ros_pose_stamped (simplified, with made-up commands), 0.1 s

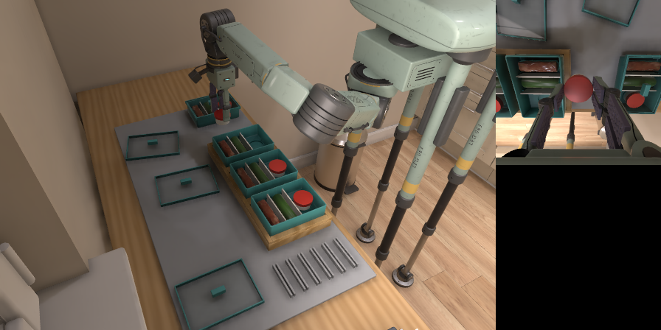R 593 -184 130, 1 0 -100, 1 -100 0, 46. Base. Camera 897 640 715, -31 -67 -67, -90 43 0
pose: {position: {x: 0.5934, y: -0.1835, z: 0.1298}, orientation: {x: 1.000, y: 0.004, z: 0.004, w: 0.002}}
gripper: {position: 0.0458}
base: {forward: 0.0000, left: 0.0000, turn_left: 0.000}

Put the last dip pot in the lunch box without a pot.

pose: {position: {x: 0.5611, y: -0.1418, z: 0.1288}, orientation: {x: 1.000, y: 0.004, z: -0.001, w: 0.000}}
gripper: {position: 0.0378}
